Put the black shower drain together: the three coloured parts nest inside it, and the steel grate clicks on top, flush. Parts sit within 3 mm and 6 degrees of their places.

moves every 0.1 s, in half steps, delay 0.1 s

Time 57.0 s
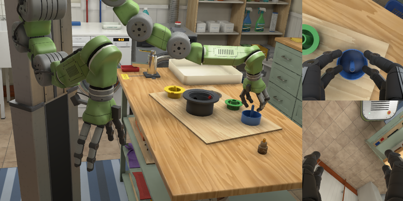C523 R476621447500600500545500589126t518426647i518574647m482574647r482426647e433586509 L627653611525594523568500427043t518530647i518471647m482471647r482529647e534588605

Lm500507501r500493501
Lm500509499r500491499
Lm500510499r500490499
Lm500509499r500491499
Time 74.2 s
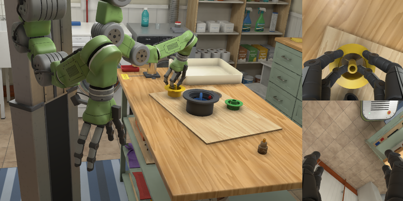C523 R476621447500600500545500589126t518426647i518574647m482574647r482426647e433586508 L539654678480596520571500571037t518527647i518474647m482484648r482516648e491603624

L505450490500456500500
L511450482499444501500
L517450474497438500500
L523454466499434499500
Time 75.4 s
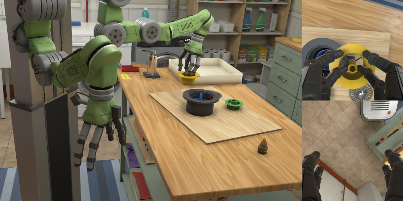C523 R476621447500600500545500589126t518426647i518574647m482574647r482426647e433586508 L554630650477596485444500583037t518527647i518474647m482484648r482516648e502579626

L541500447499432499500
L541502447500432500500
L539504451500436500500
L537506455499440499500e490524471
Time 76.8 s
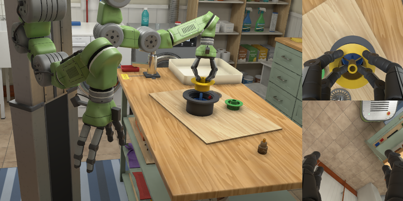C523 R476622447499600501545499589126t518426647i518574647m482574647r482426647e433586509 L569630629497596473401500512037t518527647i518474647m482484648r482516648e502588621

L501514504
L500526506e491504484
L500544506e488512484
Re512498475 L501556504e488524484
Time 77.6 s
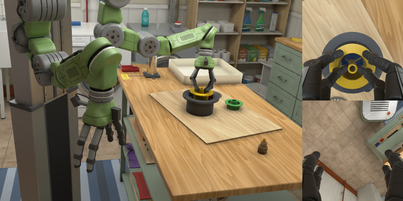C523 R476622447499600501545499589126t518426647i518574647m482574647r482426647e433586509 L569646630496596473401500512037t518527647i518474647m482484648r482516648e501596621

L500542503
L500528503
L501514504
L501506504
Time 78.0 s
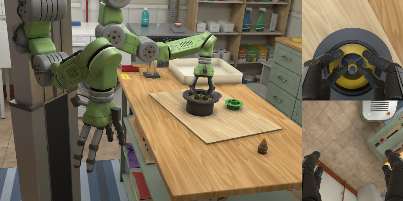C523 R476622447499600501545499589126t518426647i518574647m482574647r482426647e433586509 L569653630497596473401500512037t518527647i518474647m482484648r482516648e501598621

hold
hold
L501504504499500501500m500503499r500497499
Lm500500501r500499500
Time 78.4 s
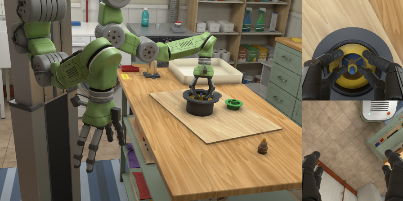C523 R476622447499600501545499589126t518426647i518574647m482574647r482426647e433586509 L569653630497596473401500512037t518527647i518474647m482484648r482516648e501599621

Lt500501500i500499500m500499500r500501500
L503500503t500502500i500498500m500499500r500501500
L503490503t500503500i500497500m500498499r500502500
L501478504500502500500t500504500i500496500m500497499r500503499
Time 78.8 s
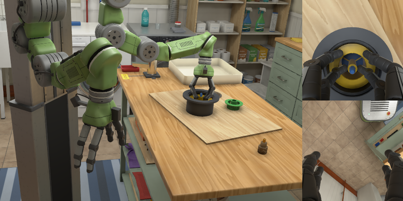C523 R476622447499600501545499589126t518426647i518574647m482574647r482426647e433586509 L569652630496596473401500512040t518529647i518472647m482482648r482518648e501598621

L498464504500514500500t500502500i500498500
L500454506499532501500t500499500i500501500m500495499r500505499
L507452507499552501500t500497500i500503500m500492499r500508499
L516458512499566501500t500496500
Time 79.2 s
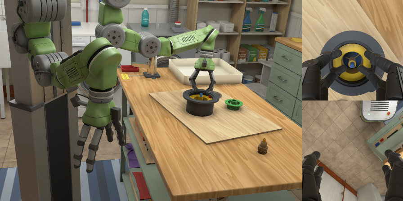C523 R476622447499600501545499589126t518426647i518574647m482574647r482426647e433586509 L569643630490596474406500534042t518529647i518471647m482477647r482523647e505590622

L528472515499572501500m500496500
L537484520499574501500t500499500r500501500
L542496522499576501500
L540502523499578501500
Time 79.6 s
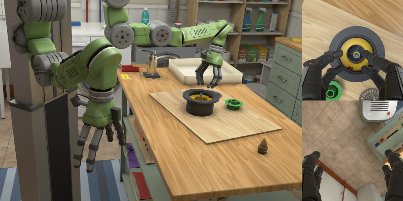C523 R476622447499600501545499589126t518426647i518574647m482574647r482426647e433586509 L575638634477596482437500577038t518527647i518473647m482473647r482527647e518579624

Re512496475 L542506522499578501500e552474482
L543508523500576500500e548490478
Re512498475 L544512522500576500500e542494475
Re512496475 L546514523501576501500e538496473
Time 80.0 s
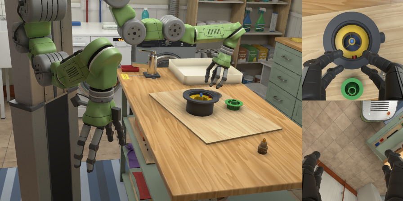C523 R476622447499600501545499589126t518426647i518574647m482574647r482426647e433586509 L582639638469595494481500598038t518527647i518473647m482473647r482527647e527575625

L546514523501576501500
L547516525501576499500e527498470
L549518523501576499500e520502468
Re514500474 L549518521500576500500e517500468
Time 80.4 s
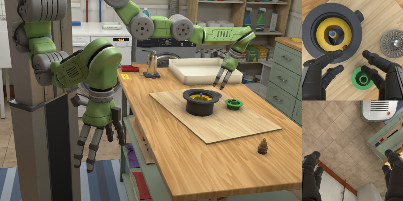C523 R476622447499600501545499589126t518426647i518574647m482574647r482426647e433586509 L593642643471595515543500590038t518527647i518473647m482473647r482527647e537574622

L549518521500576500500
L549522521501576499500
L549526518501576499500
L547528516501576499500
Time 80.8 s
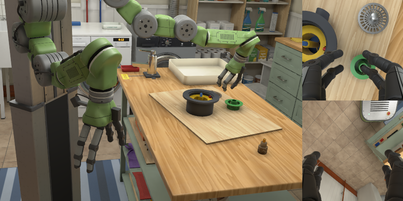C523 R476622447499600501545499589126t518426647i518574647m482574647r482426647e433586509 L603645647482594528585500553038t518527647i518473647m482473647r482527647e540574620

L545532516501576499500
L539538516501576499500
L532540511501572499500
L524540508500568497500
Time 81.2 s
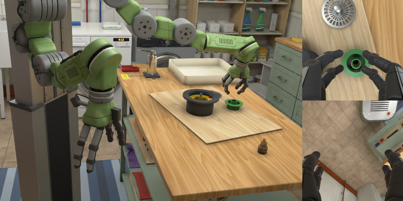C523 R476622447499600501545499589126t518426647i518574647m482574647r482426647e433586509 L611651650499594535600501501038t518527647i518473647m482473647r482527647e538578619

L515538505500554497500
L510536505500540497500
L507534505500522497500
L504534504
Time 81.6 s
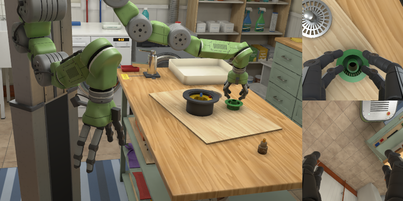C523 R476622447499600501545499589126t518426647i518574647m482574647r482426647e433586509 L613657650510594533596500471038t518527647i518473647m482473647r482527647e534583619

L503524503500500500500
hold
hold
hold
Lt500495500i500505500m500506500r500495500
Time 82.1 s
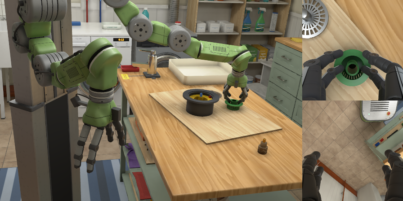C523 R476622447499600501545499589126t518426647i518574647m482574647r482426647e433586509 L613661650511594534596500471038t518527647i518473647m482474647r482527647e534584619

hold
Lt500495500i500505500m500506500r500495500
Lt500497499i500504499m500504499r500496499
Lt500492497i500512496m500513496r500487496
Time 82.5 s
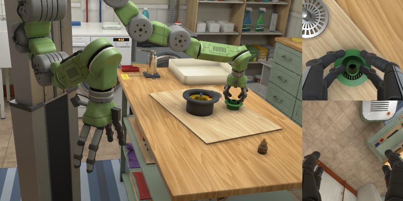C523 R476622447499600501545499589126t518426647i518574647m482574647r482426647e433586509 L613661650511594533596500471027t518521647i518478647m482479647r482522647e534585619

Lt500485494i500522491m500522490r500477491
Lt500482493i500525489m500528487r500472488
Lt500506503i500492504m500500501r500499501
Li500484507m500499501
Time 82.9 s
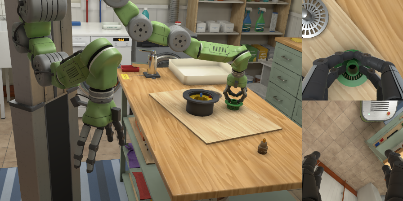C523 R476622447499600501545499589126t518426647i518574647m482574647r482426647e433586509 L613661650511594533596500471000t518508642i518496640m482481646r482520646e534585619

Li500485506
hold
Lr500497499
L503502503m500502499
L503494503m500503499
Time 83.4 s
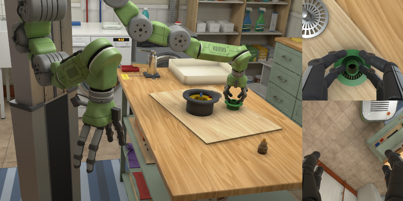C523 R476622447499600501545499589126t518426647i518574647m482574647r482426647e433586509 L613661650511594533596500471023t518520647i518481647m482478647r482521647e534584619

L503480503500498500500r500497499
L501462504500492500500m500504499
L497446503500486500500
L486430499499476501500r500496499
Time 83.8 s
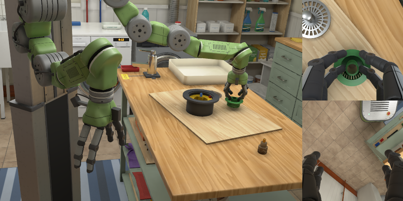C523 R476622447499600501545499589126t518426647i518574647m482574647r482426647e433586509 L613656650510594534596500473023t518520647i518481647m482478647r482521647e533584619

L466422496499466501500m500505499r500496498
L444428489499458501500e467482473
L423442484499454501500
L405462479499452501500m500505499
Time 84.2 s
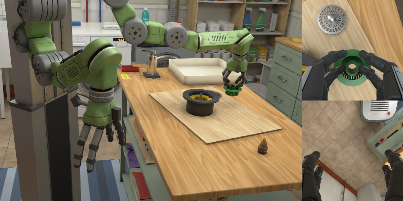C523 R477620446500600500545500589126t518426647i518574647m482574647r482426647e433585509 L604638647501594534600499499023t518520647i518480647m482479647r482521646e526580617

L392482474500452503500m500506499
L394492473498452504500r500495499
L398502474498452504500
L413508479498460504500m500506498
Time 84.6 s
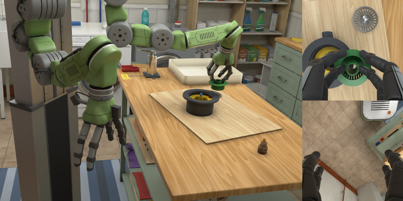C523 R476621446500600500545500589126t518426647i518574647m482574647r482426647e433585509 L582633641490594532594498533023t518520647i518480647m482479647r482521646e511584614

L431510484498468504500r500494499
L452508489500476503500
L468508494500484503500m500506498
L483506499r500493498
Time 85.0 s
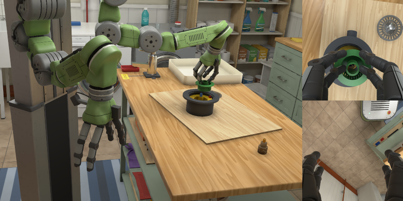C523 R476621447500600500545500589126t518426647i518574647m482574647r482426647e433585509 L568634637483594529585499552023t518520647i518480647m482480647r482521647e503585612

hold
hold
hold
L501514501r500492498
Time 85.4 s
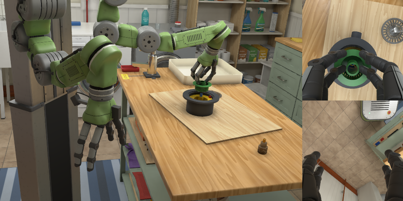C523 R476621447500600500545500589126t518426647i518574647m482574647r482426647e433585509 L567634637482594529584500554023t518520647i518480647m482480647r482521647e503585612

L501524501499498501500
L501536501
L501546504m500507497r500492498e493510487
L501552504
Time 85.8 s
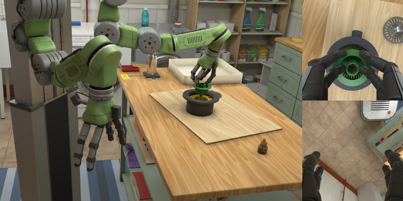C523 R476621447500600500545500589126t518426647i518574647m482574647r482426647e433585509 L567639637481594528584501555023t518520647i518480647m482479647r482521647e504588612

L500552503
L500550503m500508498r500492498
L500544503
L500534503
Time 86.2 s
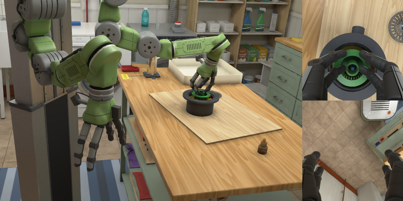C523 R476621447500600500545500589126t518426647i518574647m482574647r482426647e433585509 L567649637481594528584501555023t518520647i518480647m482479646r482521647e503592612

L501524501
L501514504r500491498
Lm500509498
L500506503
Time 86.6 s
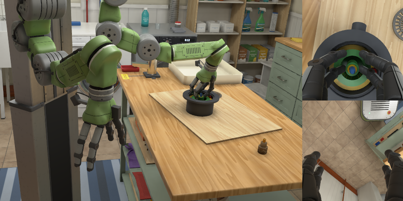C523 R476621447500600500545500589126t518426647i518574647m482574647r482426647e433585509 L567652637481594528584501555023t518520647i518480647m482479647r482520647e503594612

Lr500492497
Lt500502500i500497500m500507498r500494498
Lt500508500i500491500m500500498r500501498
L501504504t500509500i500491500m500498498r500504498
Lm500496499r500505499
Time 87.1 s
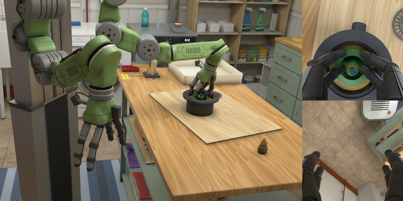C523 R476621447500600500545500589126t518426647i518574647m482574647r482426647e433585509 L567653637481594528584501555033t518525647i518476647m482478646r482521646e503594612

Lm500495500r500505500
Lm500495501r500505501
Lm500495501r500504501
Lr500504501
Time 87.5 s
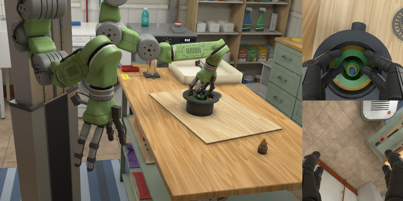C523 R476621447500600500545500589126t518426647i518574647m482574647r482426647e433585509 L567653637481594528584501555042t518529647i518471647m482474646r482526645e503594612

L500500503m500496501r500504501
L500490503r500504501
L501478504500502500500
L501462507500508500500m500499500r500500501
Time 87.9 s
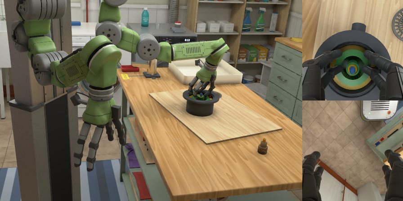C523 R476621447500600500545500589126t518426647i518574647m482574647r482426647e433585509 L567651637481594528584501554042t518529647i518471647m482471646r482529646e503593612

L505450514499514499500m500501500r500499500
L515454535497520500500m500501500
L526468561497528500500
L540490588496540498500
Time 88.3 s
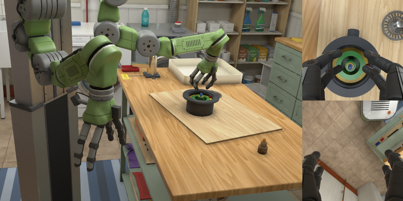C523 R476621446500600500545500589126t518426647i518574647m482574647r482426647e433585509 L569641642485595529590501544042t518529647i518471647m482471647r482529647e504588614

L549510607496548498500
L554526621496554498500
L557534624496558498500
L557544621494560497500
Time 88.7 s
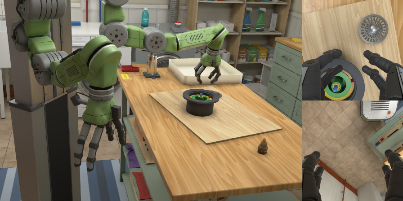C523 R476621447500600500545500589126t518426647i518574647m482574647r482426647e433585509 L579642664496596529600501509042t518529647i518471647m482471647r482529647e512587625

L557552616494560497500
L551564603496556498500
L543572583497550497500
L530574554499538499500
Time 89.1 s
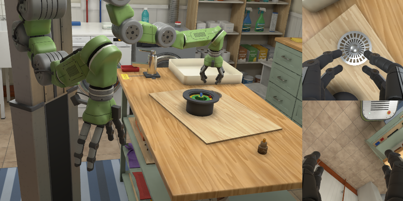C523 R476621447500600500545500589126t518426647i518574647m482574647r482426647e433585509 L589651684506597524596501473042t518529647i518471647m482471647r482529647e520584636

L520568528499524499500
L512558513500514497500
L508544506
L506528503
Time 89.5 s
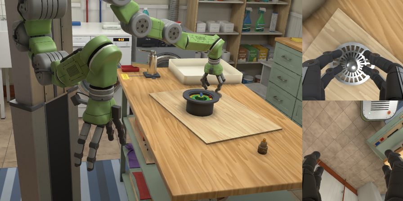C523 R476621447500600500545500589126t518426647i518574647m482574647r482426647e433585508 L593665691511597521589500454042t518529647i518471647m482471647r482529647e525583643

hold
hold
hold
hold
hold
